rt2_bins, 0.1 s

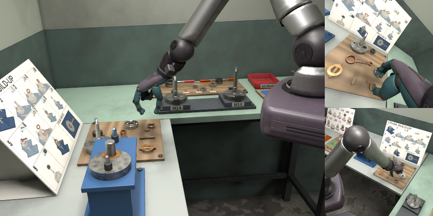R 539 72 79, 1 0 -100, 91 40 1, 33, tips 15 23 124, 24 71 125, 6 71 125, -10 40 66, -21 39 60. Base. Camera -17 837 491, 50 -77 -40, -84 -53 -4

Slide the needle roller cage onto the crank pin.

0 129 125 124 128 128 113 168 128 128 128 128 128 128 128 128 128 128 128 128 128 128 128 128 128 128
